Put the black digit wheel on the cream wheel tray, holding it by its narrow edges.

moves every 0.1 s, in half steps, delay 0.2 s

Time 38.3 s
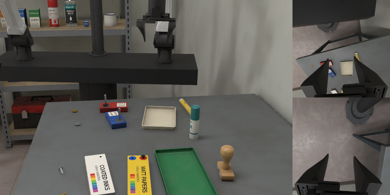C522 R364604537499600499600501495075 L508572557498600499600502494075

hold
L491504486498502501500
L479512466494506501492
L458524445494510501500
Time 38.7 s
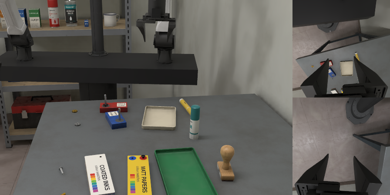C522 R364604537499600499600501495075 L508572557498600499600502494075

L436538422494514501494
L415546408493516499500
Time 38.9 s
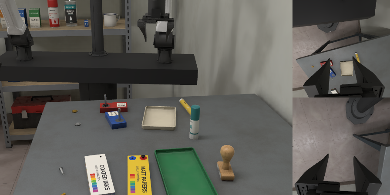C522 R364604537499600499600501495075 L508573556498600499600502493067

L404552404493516499493
L402554403495516498500
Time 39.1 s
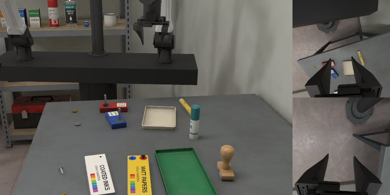C522 R364604537499600499600501495075 L503575552498600500599502488061

L404556402494516496493
L408556407497514495500
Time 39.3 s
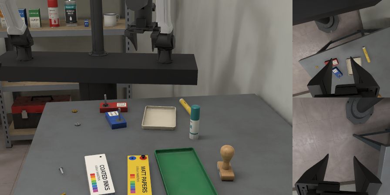C522 R364604537499600499600501495075 L497579547498600501598502483054

L411554414503516492494
L412554416503518492500
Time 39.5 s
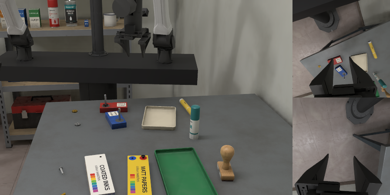C522 R364604537499600499600501495075 L489583541498600501598502478047

L415558417503520492500
L420568423503520492500
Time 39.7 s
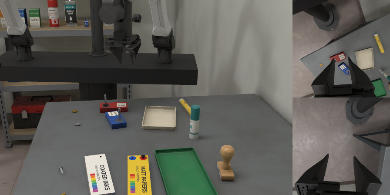C522 R364604537499600499600501495075 L482587534499600501596501474041

L425582428499520494500
L445588451
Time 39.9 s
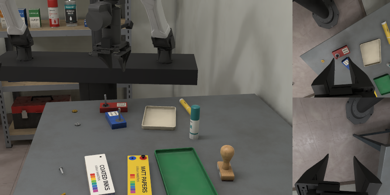C522 R364604537499600499600501495075 L475590526499600500595501469041

L473586482506512490500
L496568500
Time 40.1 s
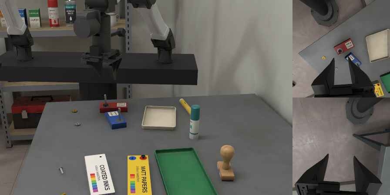C522 R364604537499600499600501495075 L468596520498600498594501466041

L502546499504506494500
hold
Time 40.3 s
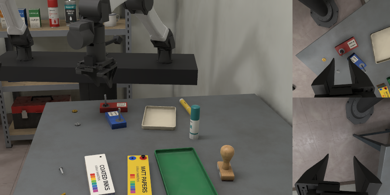C522 R364604537499600499600501495075 L466602520500600501593500464041

hold
L505526496
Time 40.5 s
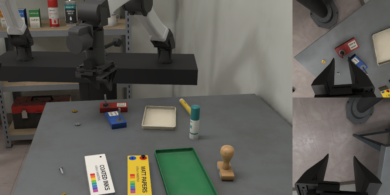C522 R364604537499600499600501495075 L466603520500600502593500463041

L507536488498502496500
L509550478495500498495
L512572479496498497500
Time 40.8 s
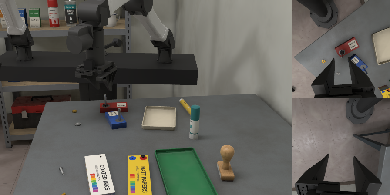C522 R364604537499600499600501495075 L466603519500600501593500463041

L514588487498500496496
L517592489500500496500
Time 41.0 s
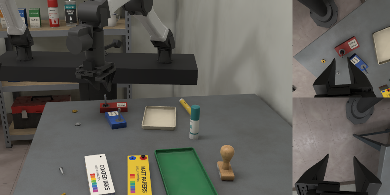C522 R364604537499600499600501495075 L466604519500600501593500463036

L519588493502500495500
L517576494
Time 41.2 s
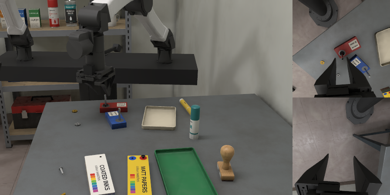C522 R364604537499600499600501495075 L466608518500600500593500463032

L514562493500500496500
L513550496
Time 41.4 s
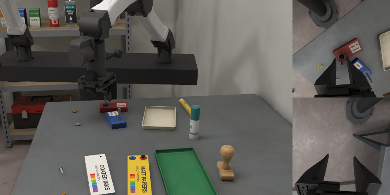C522 R364604537499600499600501495075 L467613519500600501593500464032

L513544496500500496500
L514540497
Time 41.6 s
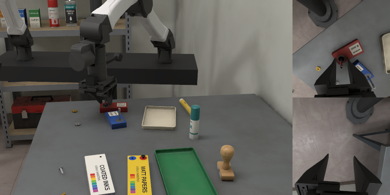C522 R364604537499600499600501495075 L467616519500600501593500464032

hold
hold
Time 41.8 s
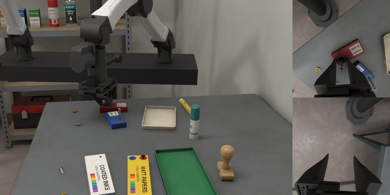C522 R364604537499600499600501495075 L467617519500600501593500464032

L514536497502500495497
hold
L514536497502500495497
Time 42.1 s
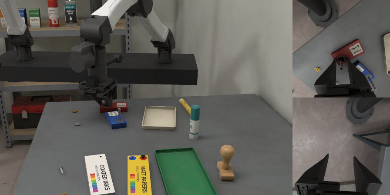C522 R364604537499600499600501495075 L467617519500600501593500464032

hold
L515536499502500495497
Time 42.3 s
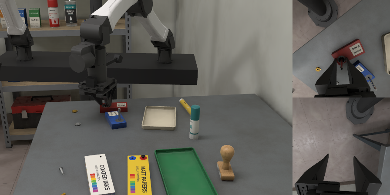C522 R364604537499600499600501495075 L467617519500600501593501464027

hold
L515536499502500495497
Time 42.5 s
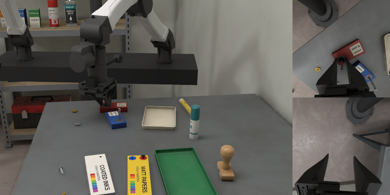C522 R364604537499600499600501495075 L467617519500600501593501464024

hold
L515536499502500495497
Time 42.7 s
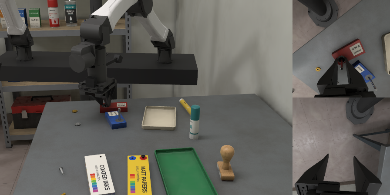C522 R364604537499600499600501495075 L467617519500600501593501464021

hold
L515536499502500495497
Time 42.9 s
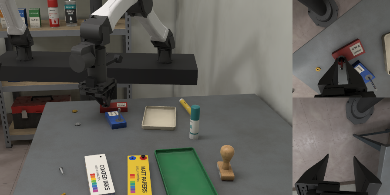C522 R364604537499600499600501495075 L467617518500600501593501464019

hold
L515536499502500495497
L515536499502500495497
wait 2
L513496500500500496500
L514460502
L515434504498500496500
L515412504
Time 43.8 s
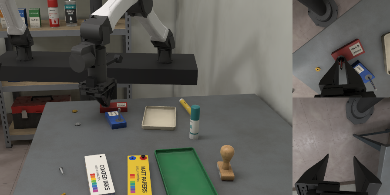C522 R364604537499600499600501495075 L467616518500600501593501464018

L516400501495500498500
L515394499
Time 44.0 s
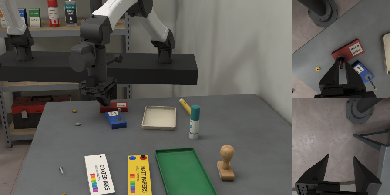C522 R364604537499600499600501495075 L467616519500600501593500464018

L513396496493500499500
L512406492491500500500
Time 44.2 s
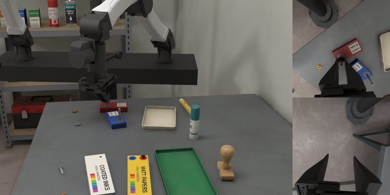C522 R364604537499600499600501495075 L467611519500600502593500464018

L510426493
hold
